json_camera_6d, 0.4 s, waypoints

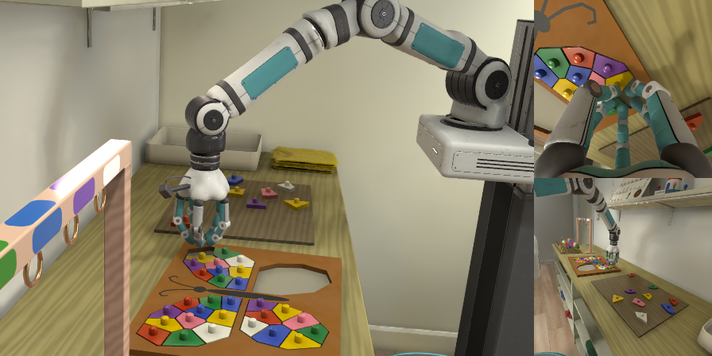R -133 121 1296, -7 96 28, 11 -28 96, 22, tips 0 -19 146, 18 -6 147, 12 16 147, -11 15 147, -18 -6 147. Base. Camera 1313, 7 -96 -28
{"arm": {"position": [-0.133, 0.121, 1.296], "rotation": [-0.992, -0.096, 0.087, 0.110, -0.275, 0.955], "gripper": 0.022, "thumb": [0.000, -0.019, 0.146], "index": [0.018, -0.006, 0.147], "middle": [0.012, 0.016, 0.147], "ring": [-0.011, 0.015, 0.147], "little": [-0.018, -0.006, 0.147]}, "base": [0.000, 0.000, 0.000]}

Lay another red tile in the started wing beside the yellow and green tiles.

{"arm": {"position": [-0.174, 0.065, 1.431], "rotation": [-0.921, -0.173, 0.350, 0.384, -0.238, 0.892], "gripper": 0.022, "thumb": [0.000, -0.019, 0.146], "index": [0.018, -0.006, 0.147], "middle": [0.011, 0.015, 0.146], "ring": [-0.011, 0.015, 0.147], "little": [-0.018, -0.006, 0.147]}, "base": [0.000, 0.000, 0.000]}
